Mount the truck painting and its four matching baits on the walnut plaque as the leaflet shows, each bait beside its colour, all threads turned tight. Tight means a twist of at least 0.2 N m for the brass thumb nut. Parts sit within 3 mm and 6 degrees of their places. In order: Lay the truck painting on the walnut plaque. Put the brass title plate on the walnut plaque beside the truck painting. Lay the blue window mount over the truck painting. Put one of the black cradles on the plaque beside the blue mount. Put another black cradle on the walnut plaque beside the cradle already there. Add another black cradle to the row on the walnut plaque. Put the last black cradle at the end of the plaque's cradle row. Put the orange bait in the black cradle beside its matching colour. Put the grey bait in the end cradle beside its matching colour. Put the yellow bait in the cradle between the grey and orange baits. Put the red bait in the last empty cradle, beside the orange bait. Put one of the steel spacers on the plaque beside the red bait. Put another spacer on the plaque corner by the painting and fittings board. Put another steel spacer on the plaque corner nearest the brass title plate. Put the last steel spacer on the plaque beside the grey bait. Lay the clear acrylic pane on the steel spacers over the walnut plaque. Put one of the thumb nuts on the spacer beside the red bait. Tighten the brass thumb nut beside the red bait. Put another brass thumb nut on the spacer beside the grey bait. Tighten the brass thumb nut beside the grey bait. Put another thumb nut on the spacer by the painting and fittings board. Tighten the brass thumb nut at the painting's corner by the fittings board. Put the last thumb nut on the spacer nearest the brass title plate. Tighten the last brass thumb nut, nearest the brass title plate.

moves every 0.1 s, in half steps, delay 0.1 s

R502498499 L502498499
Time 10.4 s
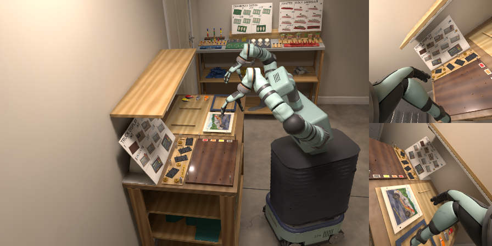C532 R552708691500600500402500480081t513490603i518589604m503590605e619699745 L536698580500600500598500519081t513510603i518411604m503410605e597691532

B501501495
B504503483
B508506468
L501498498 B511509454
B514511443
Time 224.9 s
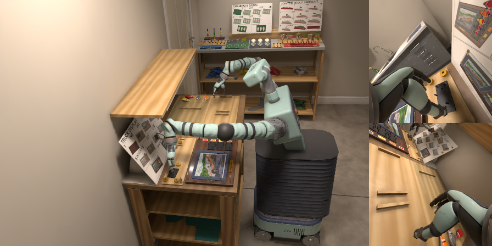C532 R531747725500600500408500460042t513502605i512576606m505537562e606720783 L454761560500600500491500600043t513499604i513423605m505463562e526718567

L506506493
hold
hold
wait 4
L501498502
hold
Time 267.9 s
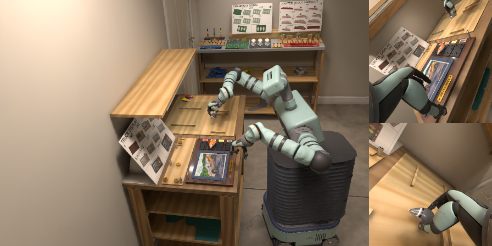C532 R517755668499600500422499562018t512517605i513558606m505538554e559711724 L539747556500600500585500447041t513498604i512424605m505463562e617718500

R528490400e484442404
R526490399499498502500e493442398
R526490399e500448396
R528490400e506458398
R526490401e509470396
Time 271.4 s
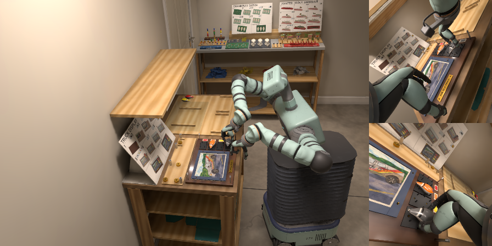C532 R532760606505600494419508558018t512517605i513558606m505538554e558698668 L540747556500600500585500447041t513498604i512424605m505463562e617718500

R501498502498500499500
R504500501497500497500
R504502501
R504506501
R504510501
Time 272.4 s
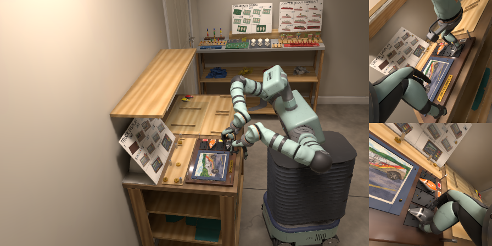C532 R532765606507599492419510558018t512517605i512558606m505538554e557701668 L539747556500600500585500447041t513498604i512424605m505463562e617718500

R502498501
hold
Rt501509498i501492498
Rt500504499i500496499
Rt500499500i501500500
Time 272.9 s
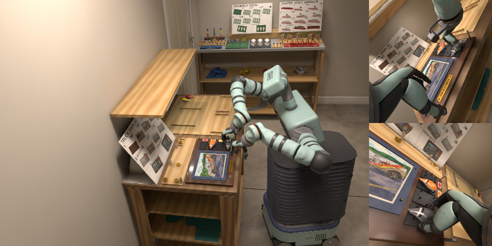C532 R532765606507599492419510558018t513517605i512559606m505538554e557701668 L539747556500600500585500447041t513498604i512424605m505463562e617718500

Ri500501500
Rt500498500i500502500
Rt500498500i500502500
Rt500497500i500503500
Rt500496500i500506500m500499503
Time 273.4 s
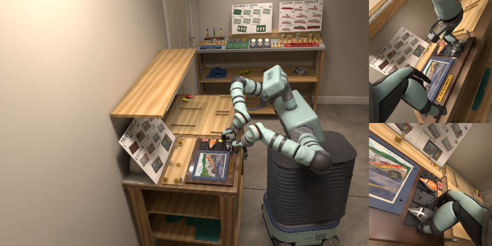C532 R532765606507599492419510558022t512515605i512562606m505538554e557701668 L539747556500600500585500447041t513498604i512424605m505463562e617718500

Rt500498500i500505500m500500505
Ri500503500m500499506
Rm500500505
R501492502
R501484502m500500502
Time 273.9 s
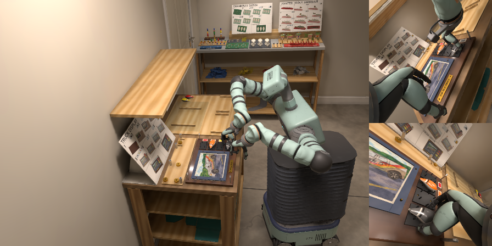C532 R532764606507599492419510558026t512512605i512566606m505537561e557701668 L539747556500600500585500447041t513498604i512424605m505463562e617718500

R501478502i500499500
R503476503
R503476503
R502480501
R502488501
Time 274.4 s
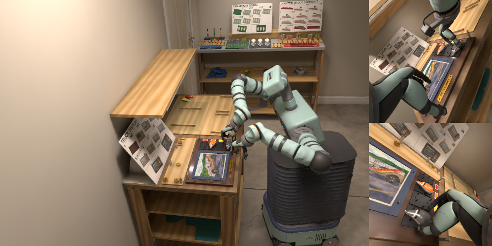C532 R532759606507599492419510558026t512512605i512565606m505537562e559698668 L539747556500600500585500447041t513498604i512424605m505463562e617718500

R501494502
hold
hold
hold
R498486516500496500500 L502496499
R495478534500490500500 L502496494
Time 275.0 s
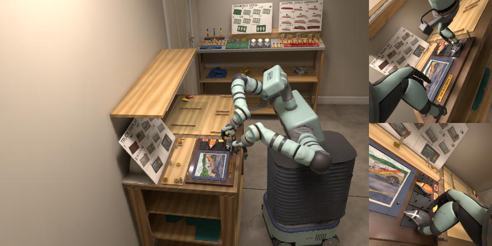C532 R532758607507599492418510557026t512512605i512565606m505537562e559697670 L539747555500600500585500447041t513498604i512424605m505463562e617718500

R490480557499484502500 L502496494
R484486579499480502500e478514592 L502496494
R480492594502474501500e478526608 L502496494
R477496602502472501500e484534614 L502496494
R477496604501472502500 L502496492
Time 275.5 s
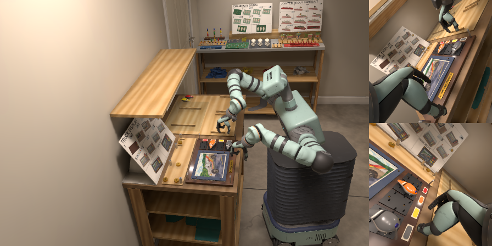C532 R527755629507600494408509538026t512512605i512565606m505537562e555701697 L539747553500600500584500447041t513498604i512424605m505463562e618719500

R477498604501472502500 L504496493
R479498604501472502500 L504496493
R477498604501472502500 L502498492
R477498604502472501500 L500498492
R477498604502472501500 L500496492
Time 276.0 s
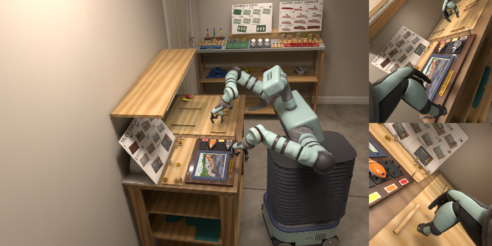C532 R520755658506600496401506511026t512512605i512565606m505537562e562713729 L539747550500600500585500447041t513498604i512424605m506463562e620719500

R477498604501472502500 L502496492
R477498604501470502500 L503498490
R477498604501470502500 L503498490
R477498604501472502500 L503496490
R479498602501472502500 L503496490
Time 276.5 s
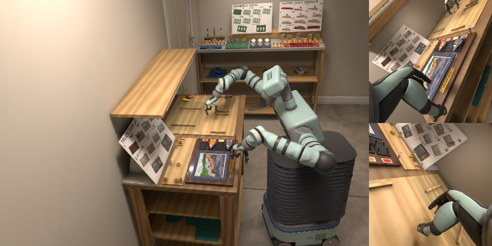C532 R513755687504600498401504484026t512512605i512565606m505537562e580721750 L539747548500600500585500447041t513498604i512424605m505463562e622719500

R477498602501470502500 L501498490
R477498604501470502500 L501498490
R477498604501472502500 L503496490
R477498602501472502500 L502496492
R477498602501470502500 L502496494
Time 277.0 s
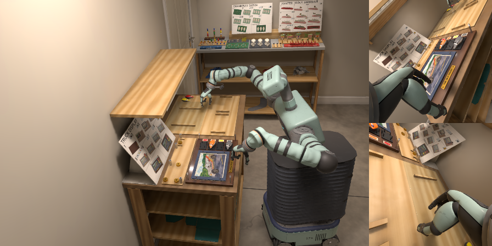C532 R506756715503600499410502457026t512512605i512565606m505537562e592723756 L539747545500600500585500447041t513498604i512424605m505463562e623719500

R478498600501472502500 L501498496
R480498594501474502500 L501498496
R483500582501476502500 L502496494
R486502571503478503500 L504496495
R488504557503482503500 L504498495
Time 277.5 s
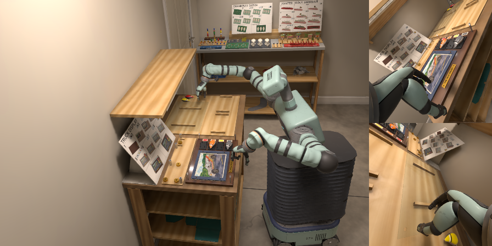C532 R500756740501600499423500436026t512512605i512565606m505537562e588727756 L539747544500600500585500447041t513498604i512424605m505463562e623719500

R491508545501486502500 L502498494
R495512532502492501500 L502498494
R497512518502496501500 L504498495
R500506506 L503496497
hold
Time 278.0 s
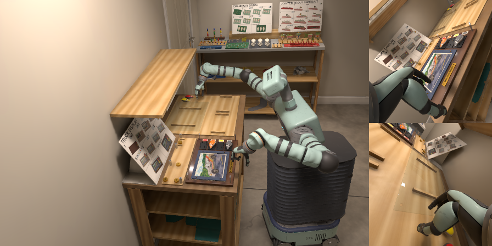C532 R498759748500600500428500430026t512512605i512565606m505537562e584729754 L539747543500600500585500447041t513498604i512424605m506463562e624720500

hold
L502498499
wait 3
R503496497e493494494
hold
hold
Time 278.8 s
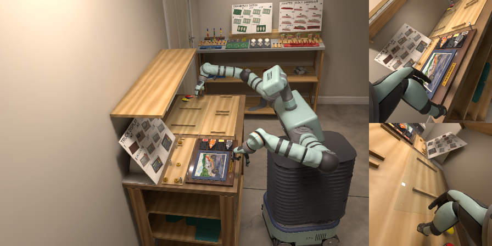C532 R498759748500600500428500431026t512512605i512565606m505537562e584728754 L539747543500600500585500447041t513498604i512424605m505463562e624719500

hold
B501499500
B508495501
B519487502
B531478503
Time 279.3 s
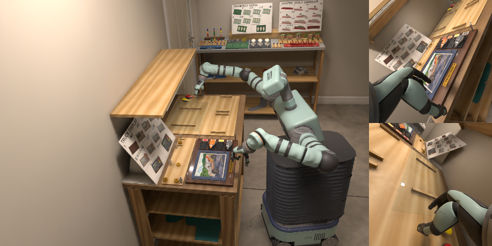C532 R495758749499600500428500430026t512512605i512565606m505537562e579728756 L537747544499600501585501447041t513498604i512424605m505463562e620719502

B539473504
B541472504
R504496501 B537475503
B528481503
B515490502
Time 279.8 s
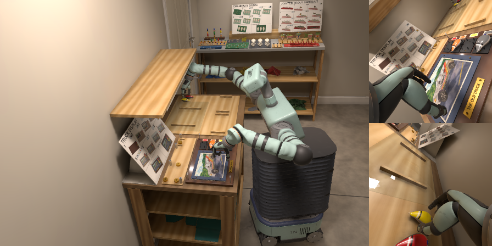C532 R471761761500600500429500429026t512512605i512565606m505537562e558728768 L515747557500600500585500448041t513498604i512424605m505463562e602719514

hold
hold
hold
hold
hold
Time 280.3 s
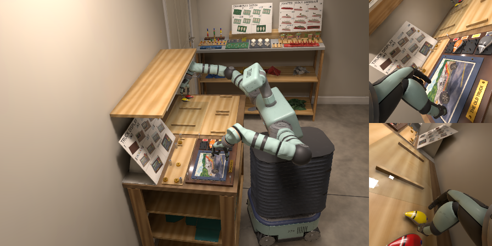C532 R471759761500600500429500429026t512512605i512565606m505537562e556728769 L516747556500600500585500448041t513498604i512424605m505463562e601719515

hold
hold
hold
hold
hold
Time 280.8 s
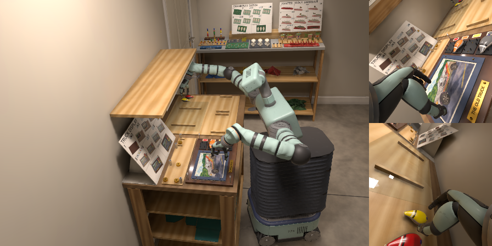C532 R471759761500600500429500429026t512512605i512565606m505537562e556728769 L515747556500600500585500448041t513498604i512424605m505463562e601719515

B499495500
B496483500
B492469500
B490457501
B489451501
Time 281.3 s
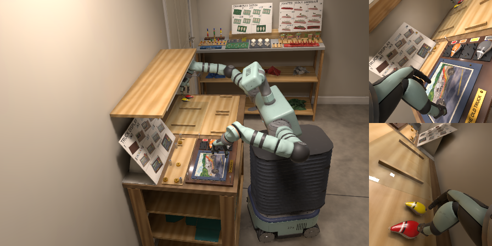C532 R473759773500600500429500429026t512512605i512565606m505537562e559728781 L518747568500600500586500448041t513498604i512424605m505463562e603719528

B488452500
B490459500
B493472500
B497487500
hold
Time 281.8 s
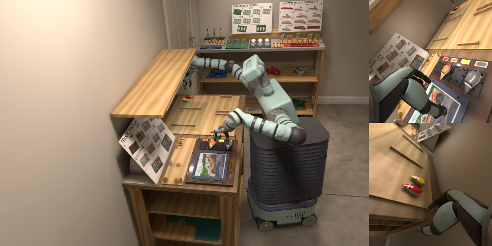C532 R476760793500600500429500429026t512512605i512565606m505537562e562728800 L521747589500600499586500448041t513498604i512424605m505463562e607719546

hold
hold
hold
hold
hold
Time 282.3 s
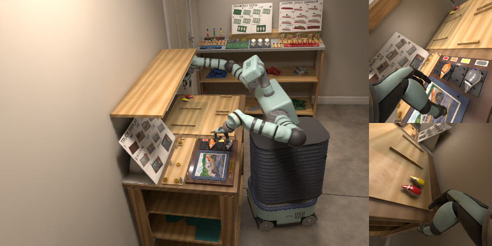C532 R476759792500600500429500429026t512512605i512565606m505537562e562728800 L521747588500600500586500448041t513498604i512424605m505463562e606719546

hold
R500488485i500501500
R497480472
R495482453
R491490435
